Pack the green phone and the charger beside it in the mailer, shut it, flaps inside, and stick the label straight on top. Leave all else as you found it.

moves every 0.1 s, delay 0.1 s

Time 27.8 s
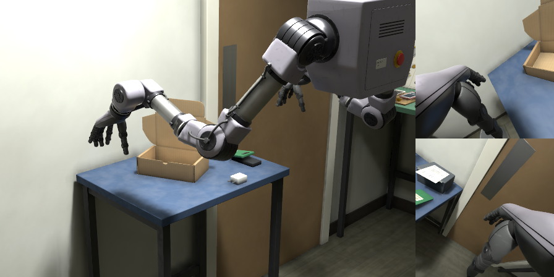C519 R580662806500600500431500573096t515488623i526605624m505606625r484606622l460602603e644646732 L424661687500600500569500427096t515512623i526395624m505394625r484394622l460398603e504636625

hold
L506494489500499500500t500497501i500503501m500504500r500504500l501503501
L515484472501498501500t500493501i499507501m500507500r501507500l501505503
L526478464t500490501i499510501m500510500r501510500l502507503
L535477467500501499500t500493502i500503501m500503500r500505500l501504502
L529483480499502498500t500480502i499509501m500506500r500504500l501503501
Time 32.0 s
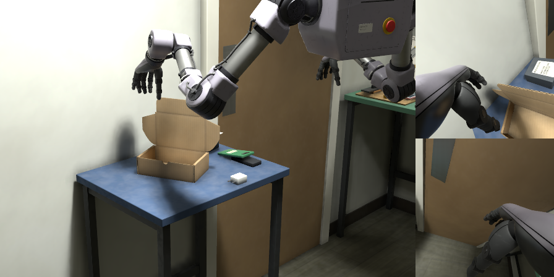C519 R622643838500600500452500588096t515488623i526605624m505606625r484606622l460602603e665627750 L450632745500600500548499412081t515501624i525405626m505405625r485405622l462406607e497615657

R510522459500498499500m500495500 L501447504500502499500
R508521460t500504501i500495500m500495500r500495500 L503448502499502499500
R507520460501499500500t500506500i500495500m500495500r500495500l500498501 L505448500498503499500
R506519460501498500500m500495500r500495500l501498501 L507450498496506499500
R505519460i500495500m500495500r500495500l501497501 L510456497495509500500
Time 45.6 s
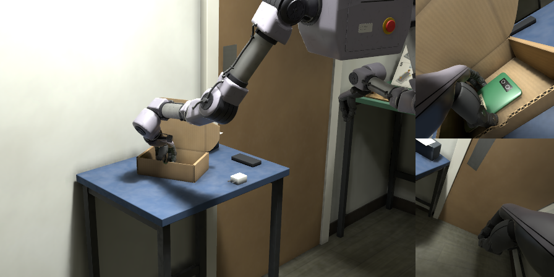C519 R631668787504600504449498586000t514539624i521548625m505549625r489551622l471552609e672626690 L461698737501600502462502408063t517491624i524414625m505414625r486414622l465419609e506622666

Lt498478498
Lt498484499i499508500m500505500r500502500
Ri500502500 Lt499494500i500503500m500502500r500501500
Ri500502500 Lt500501500i500499500m500499500r500499500
Ll500499500
Lt500501500i500499500m500499500r500499500l500498500
Lt499501500m500499500r500499500
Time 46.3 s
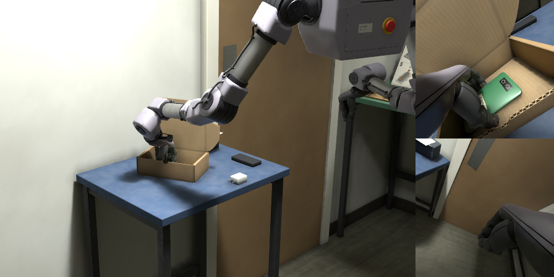C519 R631668787504600504449498586000t514539624i521549625m505549625r489551622l471552609e672627690 L461698737500600502462502408066t518493624i524411625m505412625r486413622l465418609e506622666

L501503498t499504500i500498500m500497500r500497500l499497500
Lt499506500i500496500m500496500r500496500
Lt499507500m500495500l500498500
Lt499508500i500499500l500498500
Li500501500m500496499
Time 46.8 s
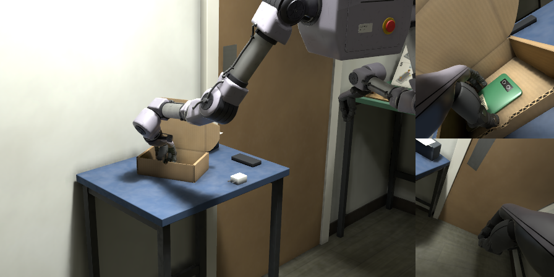C519 R631668787504600504449498586000t514539624i521549625m505549625r489551622l471552609e672627690 L461698737500600502462502408070t518494624i525407625m505409626r485409622l464414609e506622666

Lt499508500
Li500501500m500497499
Lt498507499
hold
Lt497502500i500502500m500499500l499497499
Lt498493500i500505500m500503500
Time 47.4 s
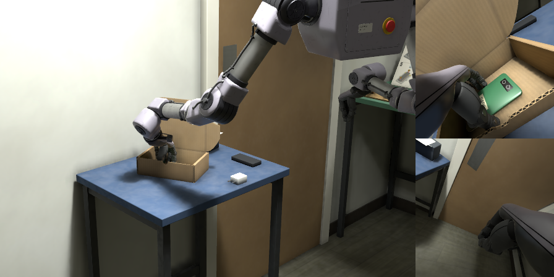C519 R631668787504600504449499586000t514539624i521549625m505549625r489551622l471552609e672627690 L461698737500600502462502408075t517498624i525409625m505408625r485409622l464413609e506622666

L501500499t499486501i499507501m500505500
L501484499t499485500i499507500r501506500l501504501
L501465499t499502500i500497500m500499500r500500499l500502501
L502456496i501495499r500499500
L505464495500501499500i501494500
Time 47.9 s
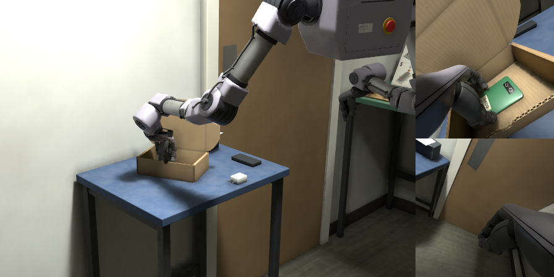C519 R632668787504600504449499586000t514539624i521549625m505549625r489551622l471552609e672627690 L461691737500600502462502408059t515488625i524415626m505412625r486412622l463413609e505621661

L504483497500501499500l499497499
hold
Rt500503499 L500500500
hold
hold
hold
